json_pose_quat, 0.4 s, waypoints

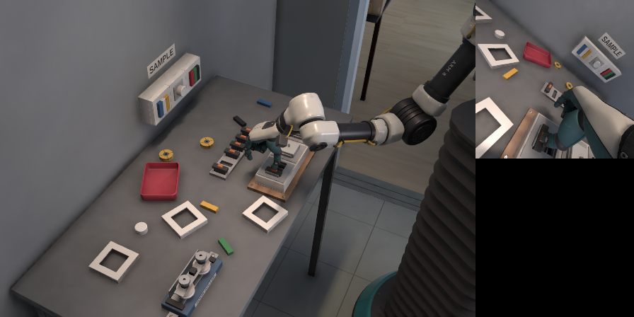R 518 -356 80, -1 0 -100, 60 -80 -1, 39, tips 15 10 124, 15 84 126, 7 43 73, -10 41 64, -22 39 56. Base. Camera 1017 541 1042, -31 -66 -68, -90 43 0
{"arm": {"position": [0.518, -0.356, 0.080], "rotation": [0.002, -0.948, -0.319, 0.002], "gripper": 0.039, "thumb": [0.015, 0.010, 0.124], "index": [0.015, 0.084, 0.126], "middle": [0.007, 0.043, 0.073], "ring": [-0.010, 0.041, 0.064], "little": [-0.022, 0.039, 0.056]}, "base": [0.000, 0.000, 0.000]}

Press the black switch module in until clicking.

{"arm": {"position": [0.516, -0.357, 0.060], "rotation": [-0.002, -0.948, -0.318, 0.001], "gripper": 0.038, "middle": [0.007, 0.044, 0.073], "ring": [-0.010, 0.040, 0.065], "little": [-0.021, 0.039, 0.060]}}
